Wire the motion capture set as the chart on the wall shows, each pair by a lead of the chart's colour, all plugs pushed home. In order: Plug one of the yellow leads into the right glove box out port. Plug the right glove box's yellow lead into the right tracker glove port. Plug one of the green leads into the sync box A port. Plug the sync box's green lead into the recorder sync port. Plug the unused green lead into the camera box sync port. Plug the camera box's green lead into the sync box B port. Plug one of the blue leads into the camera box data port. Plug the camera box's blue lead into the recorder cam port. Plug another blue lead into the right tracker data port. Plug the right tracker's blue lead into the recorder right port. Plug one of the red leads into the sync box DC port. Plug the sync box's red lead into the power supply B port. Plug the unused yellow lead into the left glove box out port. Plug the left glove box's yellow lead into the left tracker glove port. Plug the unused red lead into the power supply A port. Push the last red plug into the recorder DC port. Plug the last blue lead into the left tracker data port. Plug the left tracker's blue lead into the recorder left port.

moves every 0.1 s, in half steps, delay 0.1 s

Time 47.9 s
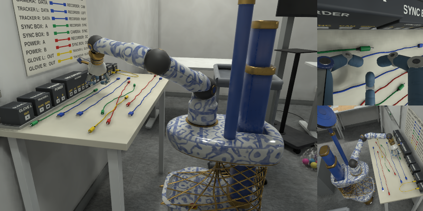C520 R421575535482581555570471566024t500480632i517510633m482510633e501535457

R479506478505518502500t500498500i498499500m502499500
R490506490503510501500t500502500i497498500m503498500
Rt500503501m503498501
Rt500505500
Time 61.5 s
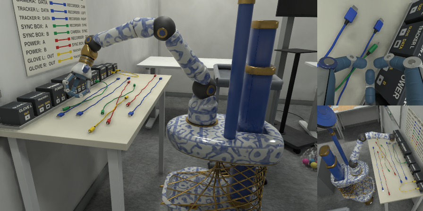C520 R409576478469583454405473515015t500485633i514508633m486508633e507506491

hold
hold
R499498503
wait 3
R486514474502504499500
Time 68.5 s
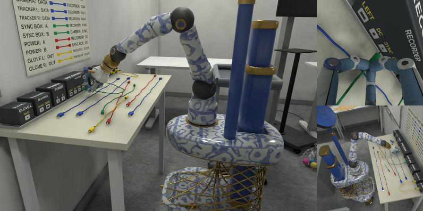C520 R413580520433573516485466593001t500491633i505503630m492506633e523499485

R491504505501498502500
R493502504
R494500501
R492498502
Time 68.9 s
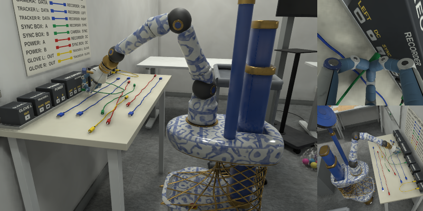C520 R411581521433572516485465593001t500491633i505503630m492506633e522499486

R492498502499500503500
R489498501500500504500t500507496i495497497m508494493
R488498502t500508495i495497496m509493492
R486498503i494497496m510493492
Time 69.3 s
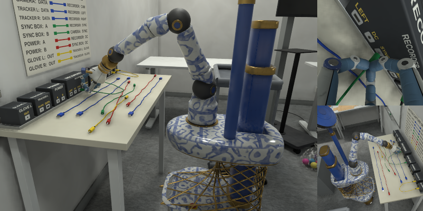C520 R410581521432572516485465593001t500490633i505503630m492506633e521499487

R484498504501502502500
R481498503
R484500504501500502500
R486500503
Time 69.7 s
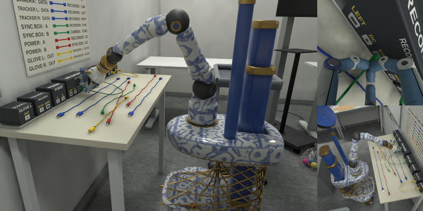C520 R408581521432571516486465593001t500490633i505503630m491506633e520500486

R486500503
R489500504
R495500503
R501500502
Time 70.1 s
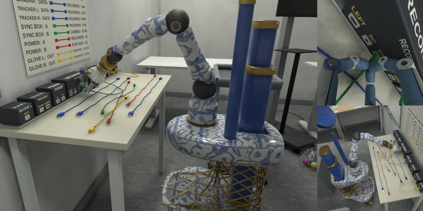C520 R408581521431571516485465592001t500490633i505503630m491505633e520500487

R506500499
R506500499
Rt500506496i497498498m508494494
R504498500t500507495i496497497m509493493
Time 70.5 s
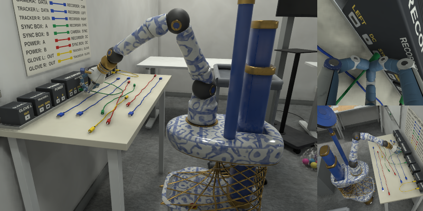C520 R409581521431571517486464592001t500491633i505503630m492506634e521499487

Ri495497496m509493492
Rt500508494i494496495m510492491
Rt500506495i496497496m508494492
Rt500496499i505503499m498499496
Rt500486499i515509501m487505498
Rt500484500i517510502m484508499
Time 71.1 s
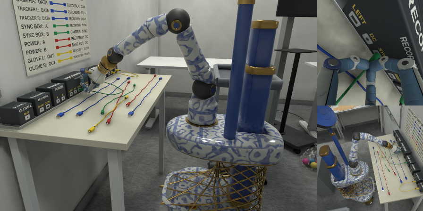C520 R409581521431571517486464592007t500487632i509505630m490506631e521499487

R502500499t500484502i515509503m485508502
Rm492505501
Rt500496500
Ri503501500
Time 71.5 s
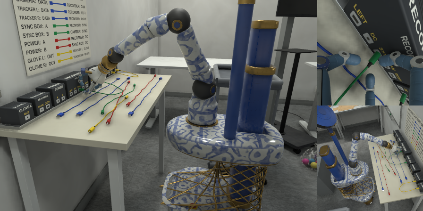C520 R409581521431571517486464592038t500472634i522513632m476514633e521499487

hold
Ri503501500
R500498500i503502501
R502496499
R509486500
R520472498i503501501
